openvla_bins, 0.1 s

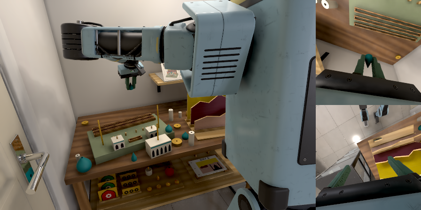R 474 -144 823, 5 91 41, -100 8 -4, 110. L -136 -93 951, -10 73 67, -89 23 -39, 21. Base. Camera 513, -5 -91 -41

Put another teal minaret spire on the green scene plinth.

128 128 128 128 128 128 255 121 134 111 128 128 128 0 128 128 128
